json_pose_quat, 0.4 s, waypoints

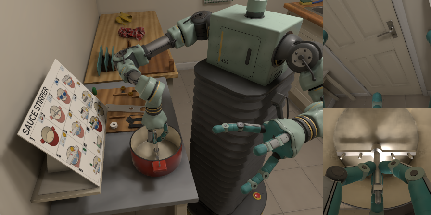R 441 -93 105, -1 -1 -100, -91 -42 1, 5, tips 0 -11 145, 9 6 146, -10 5 146. L 518 287 394, 94 -34 -7, -33 -94 7, 142, tips 0 82 147, 71 -41 147, -71 -41 147. Base. Camera 852 429 788, -51 -60 -62, -74 67 -3
{"right": {"position": [0.441, -0.093, 0.105], "rotation": [0.006, 0.842, -0.539, -0.002], "gripper": 0.005, "thumb": [0.000, -0.011, 0.145], "index": [0.009, 0.006, 0.146], "middle": [-0.010, 0.005, 0.146]}, "left": {"position": [0.518, 0.287, 0.394], "rotation": [0.142, 0.725, -0.099, 0.666], "gripper": 0.142, "thumb": [0.000, 0.082, 0.147], "index": [0.071, -0.041, 0.147], "middle": [-0.071, -0.041, 0.147]}, "base": [0.000, 0.000, 0.000]}

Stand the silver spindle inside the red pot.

{"right": {"position": [0.440, -0.094, 0.095], "gripper": 0.017, "thumb": [0.000, 0.009, 0.132], "index": [-0.018, -0.009, 0.125], "middle": [0.017, -0.010, 0.125]}, "left": {"rotation": [0.142, 0.725, -0.099, 0.667]}}
